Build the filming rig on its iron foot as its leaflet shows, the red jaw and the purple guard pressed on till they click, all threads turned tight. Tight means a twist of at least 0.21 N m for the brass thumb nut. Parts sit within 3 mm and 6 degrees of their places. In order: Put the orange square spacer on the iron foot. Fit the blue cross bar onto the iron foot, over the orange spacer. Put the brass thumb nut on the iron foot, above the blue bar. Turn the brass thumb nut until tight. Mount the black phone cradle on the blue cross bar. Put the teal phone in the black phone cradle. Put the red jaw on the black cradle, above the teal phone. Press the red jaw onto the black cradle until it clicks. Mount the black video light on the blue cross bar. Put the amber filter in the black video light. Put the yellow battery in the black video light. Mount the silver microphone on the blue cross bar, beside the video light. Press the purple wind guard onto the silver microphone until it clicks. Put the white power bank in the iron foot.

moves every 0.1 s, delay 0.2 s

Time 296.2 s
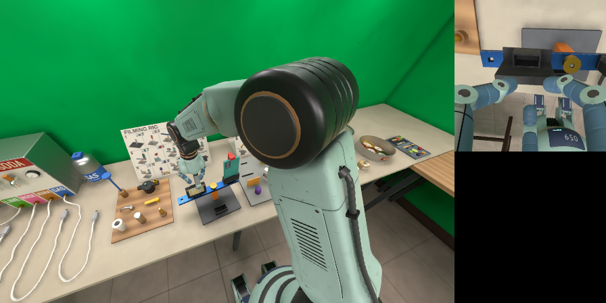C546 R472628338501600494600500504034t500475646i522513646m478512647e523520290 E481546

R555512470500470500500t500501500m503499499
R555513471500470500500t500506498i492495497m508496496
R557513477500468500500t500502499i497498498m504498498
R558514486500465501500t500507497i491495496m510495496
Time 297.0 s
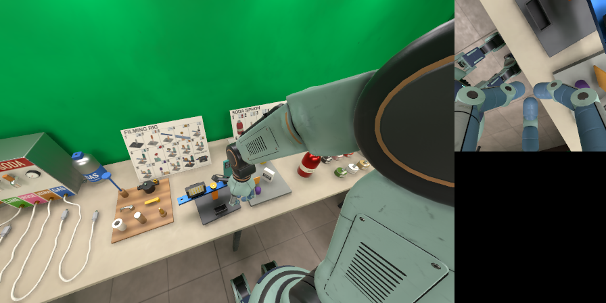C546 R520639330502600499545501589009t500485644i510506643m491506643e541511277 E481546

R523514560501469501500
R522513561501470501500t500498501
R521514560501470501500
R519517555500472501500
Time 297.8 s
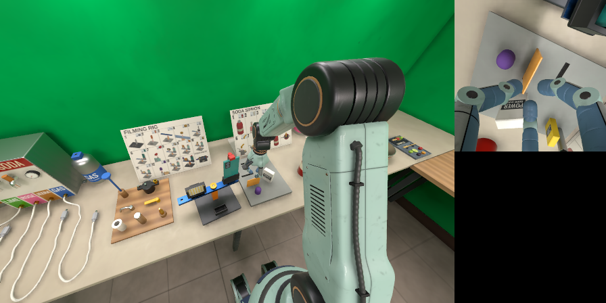C546 R534655367500600499469501595021t500481646i516509646m484509647e541528309 E481546

hold
hold
R501510500
R502520501
R501523501
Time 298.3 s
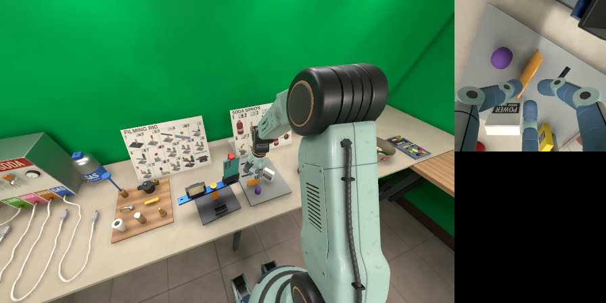C546 R534657368500600500468500595021t500481646i516509646m484509647e541529311 E481546

R500519501
R500511500
R500504499500499500500
hold
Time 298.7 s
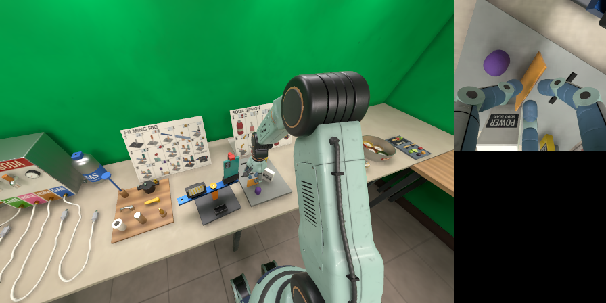C546 R535665368500600500468500595021t500481646i516509646m484509647e541534316 E481546

Rt500505500i496498500m505497500
hold
Rt500505500i496497500m505497500
Rt500505500i496497500m505497500
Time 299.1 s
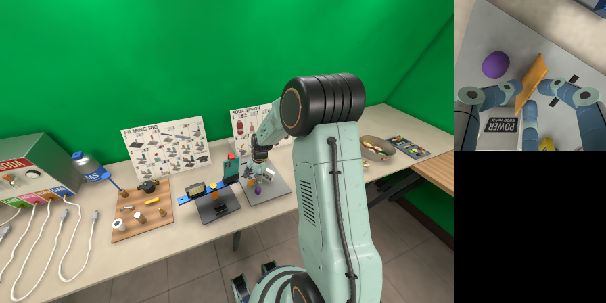C546 R535665368500600500467500594017t500483646i514509647m486508647e541534316 E481546

Rt500505500i496497500m505497500
Rt500505500i496498500m505497500
Rt500499500i495497500m501499499
Ri495497500
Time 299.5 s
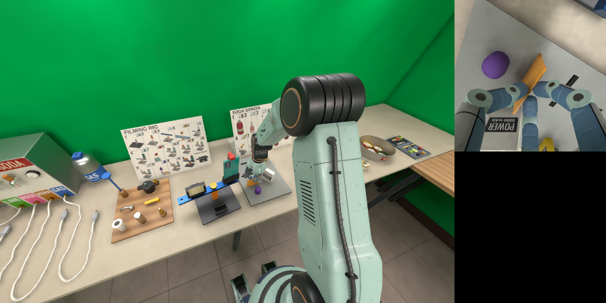C546 R535665368500600500467500594005t500489647i510506647m491505648e541533316 E481546

Rt500499499i495496499
Rt500506498i495497497m506496497
Rt500511496i491495493m512493494
Rt500514494i488493490m516491491
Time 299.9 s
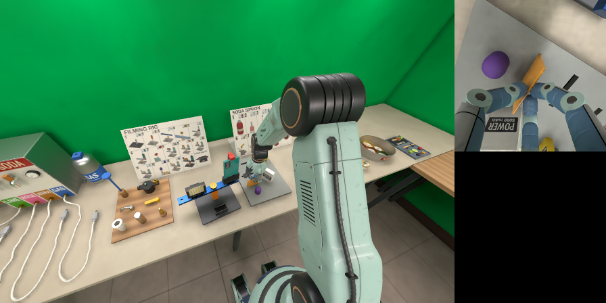C546 R535665368500600500467500594003t500488647i506504647m492504646e541533316 E481546

Rt500512494
hold
hold
R500484501
R500466501
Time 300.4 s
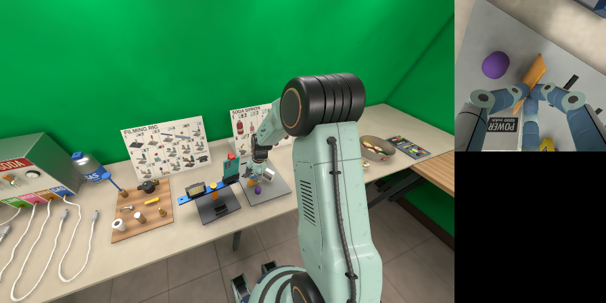C546 R535665368500600500467500594000t500490647i506504646m495504646e541534316 E481546

R500451499
R500445494500499500500
R499451478
R498462460
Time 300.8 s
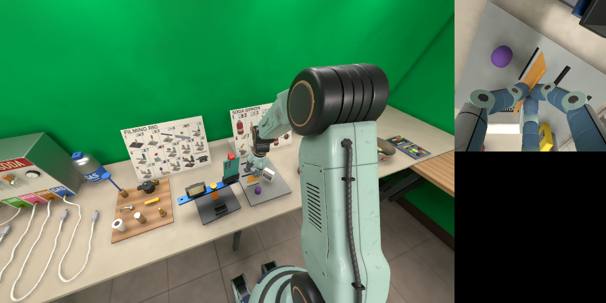C546 R535649368500600500467499594000t500490647i506504646m495504646e542524304 E481546

R495476447499499500500
R490486442499498500500
R476488449
R461486461499499500500
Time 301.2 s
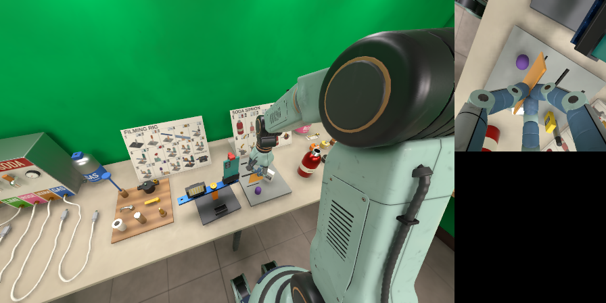C546 R533634349500600501465499594000t500490647i506504646m495504646e543513283 E481546

R450486479499498500500
R442485493
R438485500499499500500
R438486502
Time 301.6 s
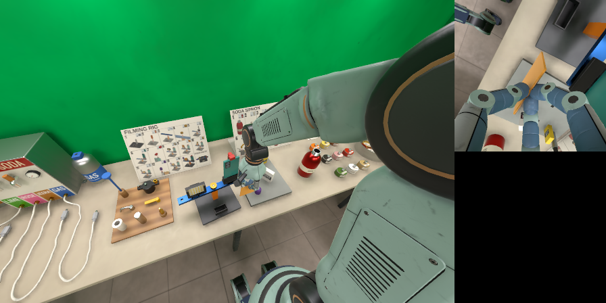C545 R516628335500600501463499593000t500490647i506504646m495504646e542510275 E481546

R438486503500499501500
R438486503500499501500
R438486502500499501500
R442488502500499501500
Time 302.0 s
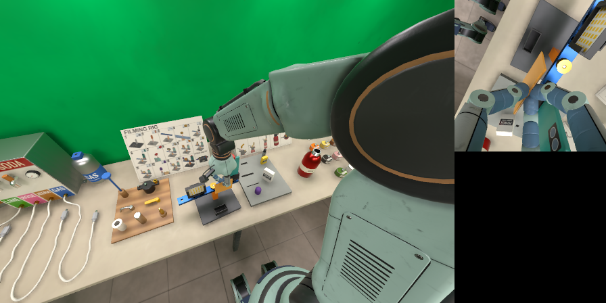C546 R487620336501600500462500592000t500490647i506504646m495504646e534513279 E481546

R456496502
R472504502
R486505501
hold
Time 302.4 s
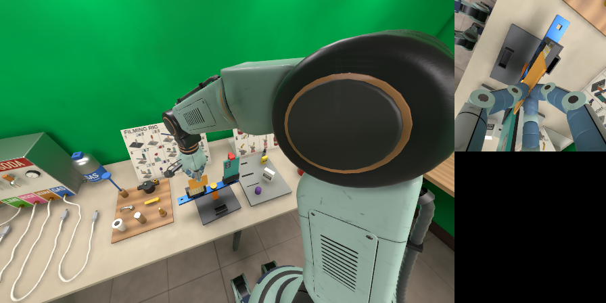C546 R468618336500600500461500592000t500490647i506504646m495504646e525517284 E481546

hold
R500500500500499500500
hold
hold
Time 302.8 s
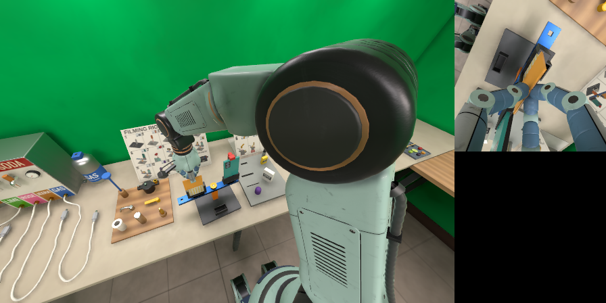C546 R467619336500600500461500592000t500490647i506504646m495504646e524517285 E481546

R501504502499500499500
R502507505498500498500
R501507505
R500506502
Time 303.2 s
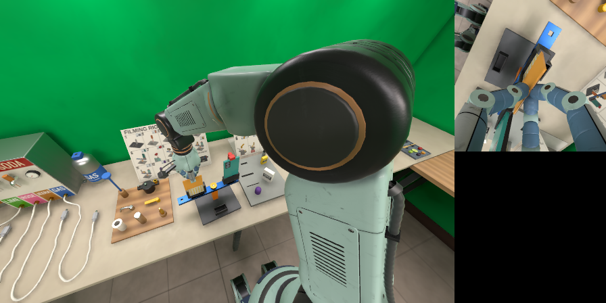C546 R467620337501600499460502592000t500490647i506504646m495504646e523518286 E481546

R500505500
R500504500
R500503500i488492492
hold
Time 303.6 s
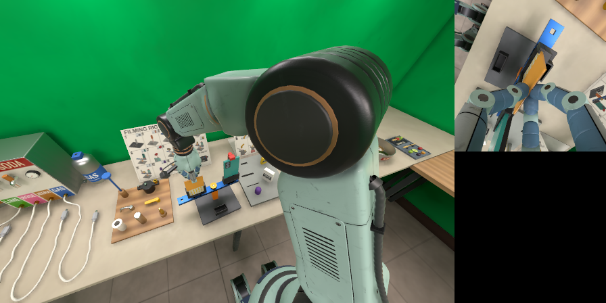C546 R467622338502600499460502592000t500490646i506504646m495504646e522519287 E481546

hold
R500511500
R500520500500500499500
R500524500
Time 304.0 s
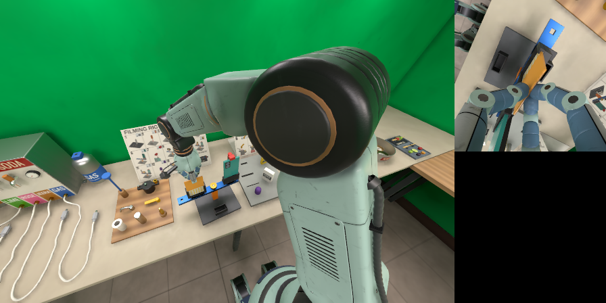C546 R467624338502600499460502592000t500490646i506504646m495504646e521520288 E481546

R500525500499500499500
R500522500
R500517500
R500512500
